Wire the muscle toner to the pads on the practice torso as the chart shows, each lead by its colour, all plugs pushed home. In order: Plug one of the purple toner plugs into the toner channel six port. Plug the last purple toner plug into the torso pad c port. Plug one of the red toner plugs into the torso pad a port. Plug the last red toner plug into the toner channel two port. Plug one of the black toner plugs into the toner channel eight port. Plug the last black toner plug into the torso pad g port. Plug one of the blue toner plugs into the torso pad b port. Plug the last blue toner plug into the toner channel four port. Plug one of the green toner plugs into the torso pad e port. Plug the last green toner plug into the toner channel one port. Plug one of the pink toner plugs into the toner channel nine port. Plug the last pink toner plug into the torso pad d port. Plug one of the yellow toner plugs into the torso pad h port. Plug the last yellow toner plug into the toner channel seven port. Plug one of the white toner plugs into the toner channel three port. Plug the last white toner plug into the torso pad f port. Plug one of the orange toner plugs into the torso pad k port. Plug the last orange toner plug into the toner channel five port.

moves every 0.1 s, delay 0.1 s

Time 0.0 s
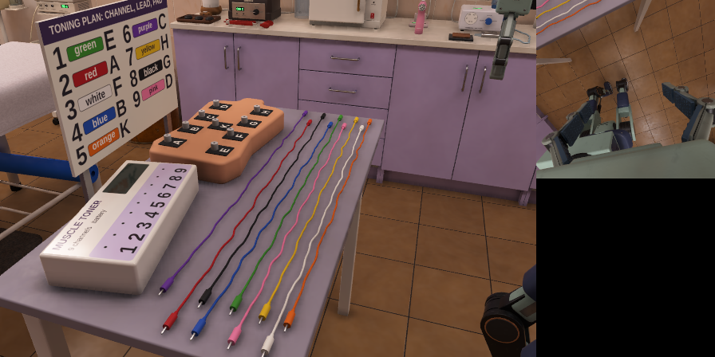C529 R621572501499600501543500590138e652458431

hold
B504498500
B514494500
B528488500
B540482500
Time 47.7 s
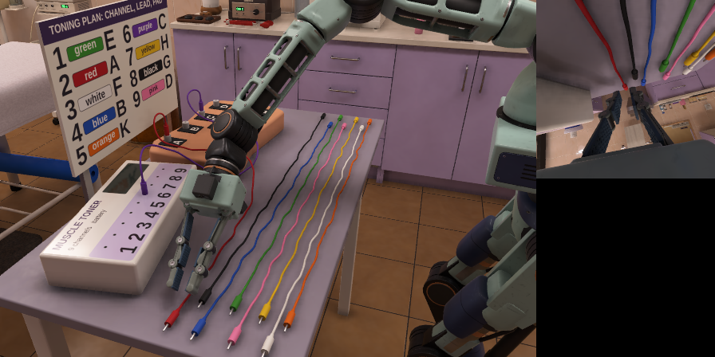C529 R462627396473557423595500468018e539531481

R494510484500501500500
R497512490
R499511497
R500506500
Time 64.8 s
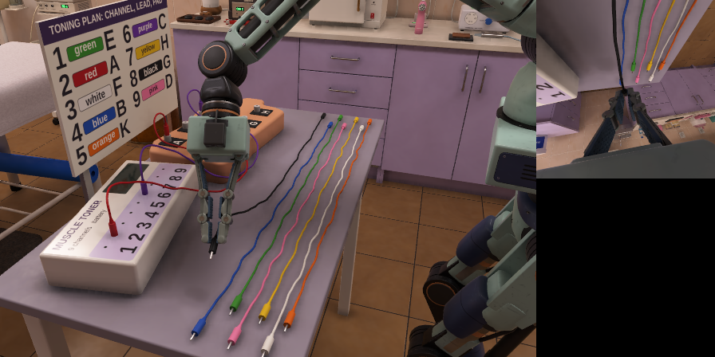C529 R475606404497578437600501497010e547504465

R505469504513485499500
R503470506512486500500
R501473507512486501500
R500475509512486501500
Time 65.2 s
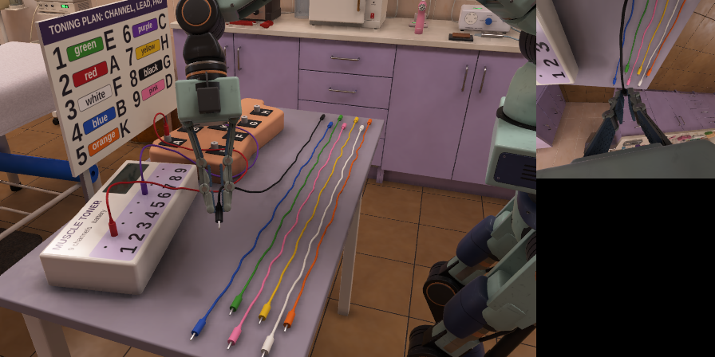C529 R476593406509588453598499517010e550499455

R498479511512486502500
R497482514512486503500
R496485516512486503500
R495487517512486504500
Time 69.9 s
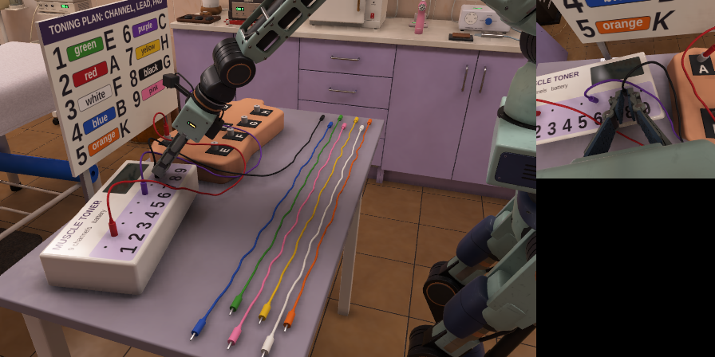C529 R440612468441580514514493599010e549501454

R502508500
R501504500
R500502500
R500500500
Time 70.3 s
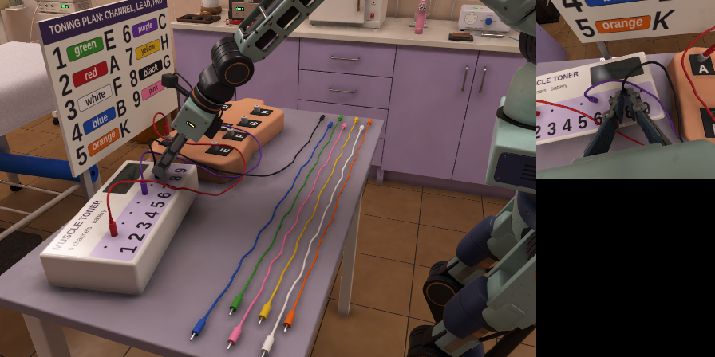C529 R440612468443581514514493599010e549501455

hold
hold
R500500500500500500510
R500500500501500500509
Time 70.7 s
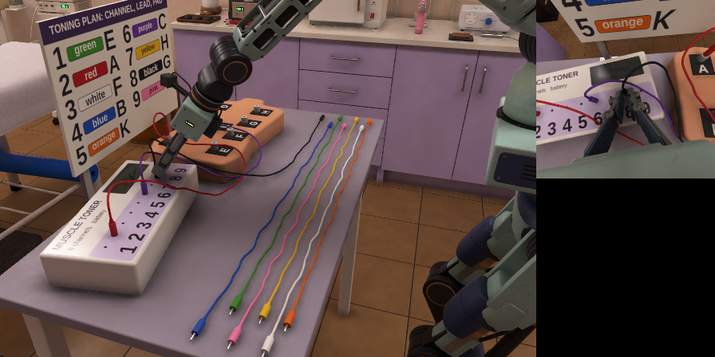C529 R440612468443581514513493599010e549501455

hold
hold
hold
hold
R505492500498500500500
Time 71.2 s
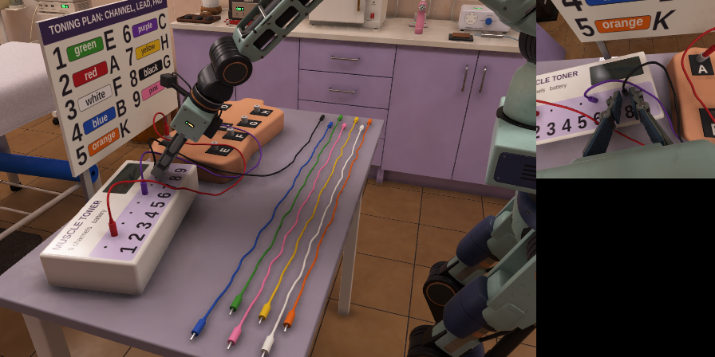C529 R440612468443581514514492599019e549501455

R511484500496500500521
R516476506494498498500
R519472511494495495500
R521471520496492491500
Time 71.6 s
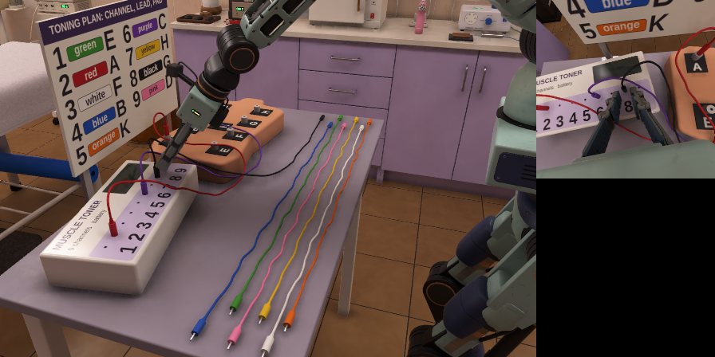C529 R444606469444582510512497599027e553495461

R523473525497490489500e520489556
R525478531498489487500e518496551
R526483536499488486500e514501542
R528488536500487486500e510505533
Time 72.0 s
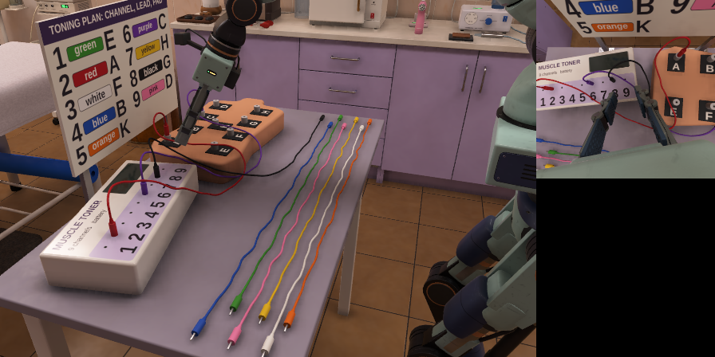C529 R454595480456590500499499600040e561489482

R528492537501487486500e507507527
R529495538502487485500e503509522
R529496539503488485500e500510518
R529498539503488486500
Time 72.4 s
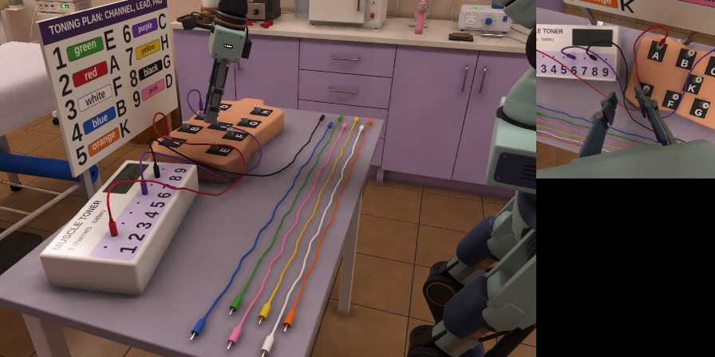C529 R466591495476597496480499598040e564491494

R529498539504488486500
R530499539505487486500
R530499538505487486500
R530499538506488487500
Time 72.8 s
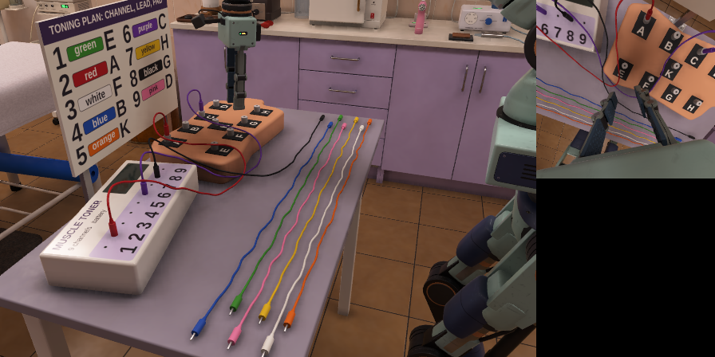C529 R479590512497600499462500593040e564495499

R529499537507488487500
R529500537508488487500
R528502536508488488500
R528504535508488489500
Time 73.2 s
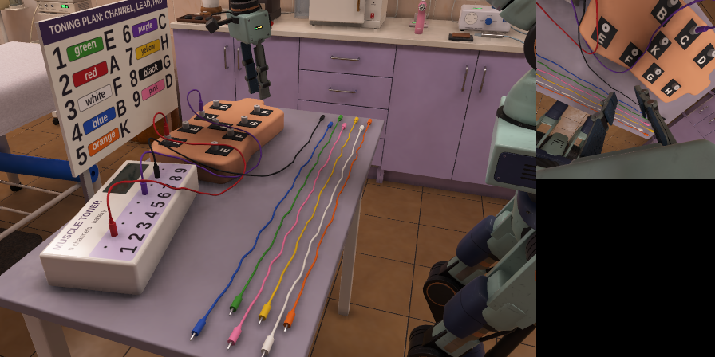C529 R492589528515598510446500584040e563498501

R528506534509488489500
R527508533510488489500
R526511531510487489500
R525514530510487490500
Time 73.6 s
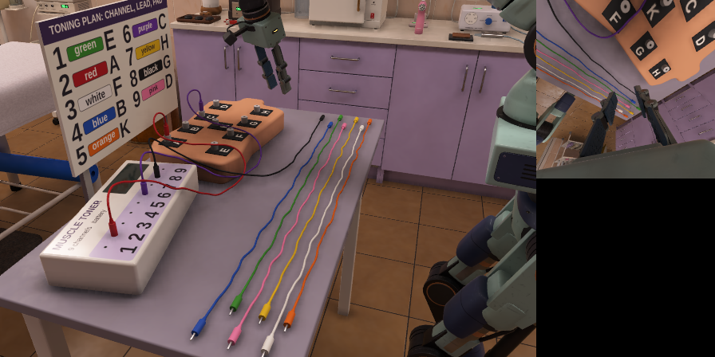C529 R504592543527593526432500573040e564498502

R525517529511488491500e501500501
R524521528511488492500
R525525528512488492500
R523528526512488493500
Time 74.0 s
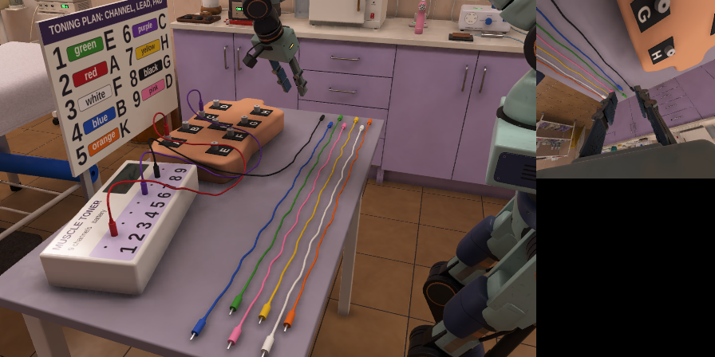C529 R515599556533583545419500559040e564498502

R523531525512487493500
R523532524512487494500
R522532523512488495500
R519530519510490496500
